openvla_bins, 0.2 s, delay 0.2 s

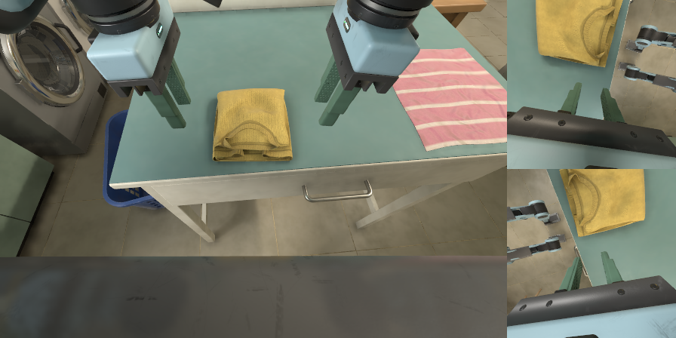R 106 -93 302, -11 47 87, 0 -88 48, 36. L -110 -90 304, 9 47 88, -1 88 -47, 37. Base. Head 0 62. Camera 1131, 0 -47 -88

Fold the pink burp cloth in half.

128 128 128 128 128 128 84 128 128 128 128 128 128 85 129 121 128 128 128
